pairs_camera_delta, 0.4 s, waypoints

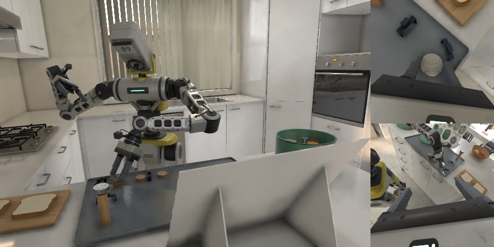R -527 -130 1170, 68 63 -37, -34 -17 -92, 110. L -254 192 917, -37 91 -20, -70 -13 70, 55. Base. Camera 430, -4 -97 -23

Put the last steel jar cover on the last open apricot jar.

R: position x=+0 y=+0 z=+0 | L: position x=+53 y=-54 z=-12 rotation rx=-0.5 ry=-10.0 rz=-2.3 grip=-10 | base forward=+0 left=+0 turn_left=+0.0
